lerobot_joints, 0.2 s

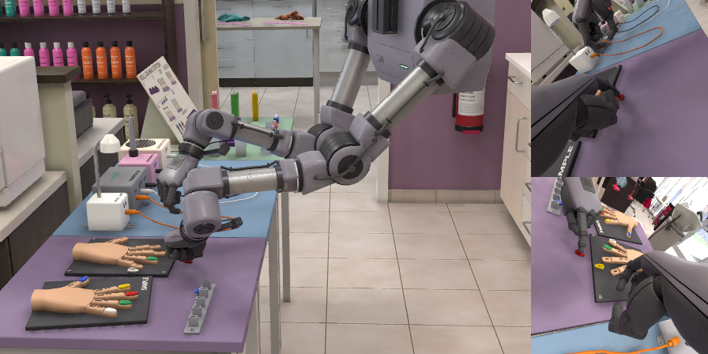R joints 18 -6 93 15 -79 -32, 560 -173 73, 1 1 -100, 83 56 1, 10, tips 15 29 109, 22 64 110, 5 43 74, -11 41 66, -27 38 59. L joints 37 -10 51 36 -80 -77, 576 35 10, -3 -14 -99, -18 97 -14, 0, tips 27 -83 88, 26 -110 121, 5 -41 64, -11 -37 59, -27 -37 55. Torso joints 498. Base. Camera 890 1659 739, -27 -91 -30, -96 29 -2
{"right_j1.pos": 17.7, "right_j2.pos": -5.7, "right_j3.pos": 93.5, "right_j4.pos": 14.9, "right_j5.pos": -79.4, "right_j6.pos": -32.2, "right_grip.pos": 10, "right_thumb_x.pos": 15.3, "right_thumb_y.pos": 29.0, "right_thumb_z.pos": 108.7, "right_index_x.pos": 22.4, "right_index_y.pos": 63.7, "right_index_z.pos": 109.6, "right_middle_x.pos": 5.0, "right_middle_y.pos": 43.4, "right_middle_z.pos": 74.3, "right_ring_x.pos": -11.4, "right_ring_y.pos": 40.5, "right_ring_z.pos": 65.7, "right_little_x.pos": -27.0, "right_little_y.pos": 37.6, "right_little_z.pos": 59.3, "left_j1.pos": 37.2, "left_j2.pos": -10.3, "left_j3.pos": 50.9, "left_j4.pos": 36.2, "left_j5.pos": -79.7, "left_j6.pos": -77.2, "left_grip.pos": 0, "left_thumb_x.pos": 26.8, "left_thumb_y.pos": -83.3, "left_thumb_z.pos": 87.7, "left_index_x.pos": 26.5, "left_index_y.pos": -110.5, "left_index_z.pos": 120.9, "left_middle_x.pos": 5.0, "left_middle_y.pos": -40.6, "left_middle_z.pos": 63.5, "left_ring_x.pos": -11.2, "left_ring_y.pos": -37.5, "left_ring_z.pos": 58.9, "left_little_x.pos": -26.9, "left_little_y.pos": -36.6, "left_little_z.pos": 54.8, "t1.pos": 498.3, "forward.pos": 0.0, "left.pos": 0.0, "turn_left.pos": 0.0}

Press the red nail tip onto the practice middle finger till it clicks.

{"right_j1.pos": 17.7, "right_j2.pos": -5.7, "right_j3.pos": 93.5, "right_j4.pos": 14.9, "right_j5.pos": -79.4, "right_j6.pos": -32.2, "right_grip.pos": 10, "right_thumb_x.pos": 15.3, "right_thumb_y.pos": 28.2, "right_thumb_z.pos": 108.7, "right_index_x.pos": 22.7, "right_index_y.pos": 63.7, "right_index_z.pos": 109.6, "right_middle_x.pos": 5.0, "right_middle_y.pos": 43.5, "right_middle_z.pos": 74.4, "right_ring_x.pos": -11.4, "right_ring_y.pos": 40.5, "right_ring_z.pos": 65.8, "right_little_x.pos": -27.3, "right_little_y.pos": 37.5, "right_little_z.pos": 59.4, "left_j1.pos": 35.6, "left_j2.pos": -9.9, "left_j3.pos": 53.6, "left_j4.pos": 36.2, "left_j5.pos": -80.9, "left_j6.pos": -76.9, "left_grip.pos": 0, "left_thumb_x.pos": 26.9, "left_thumb_y.pos": -83.1, "left_thumb_z.pos": 87.6, "left_index_x.pos": 26.6, "left_index_y.pos": -110.7, "left_index_z.pos": 121.3, "left_middle_x.pos": 5.0, "left_middle_y.pos": -40.0, "left_middle_z.pos": 64.0, "left_ring_x.pos": -11.1, "left_ring_y.pos": -37.5, "left_ring_z.pos": 58.8, "left_little_x.pos": -26.7, "left_little_y.pos": -36.6, "left_little_z.pos": 54.8, "t1.pos": 498.2, "forward.pos": 0.0, "left.pos": 0.1, "turn_left.pos": 0.0}
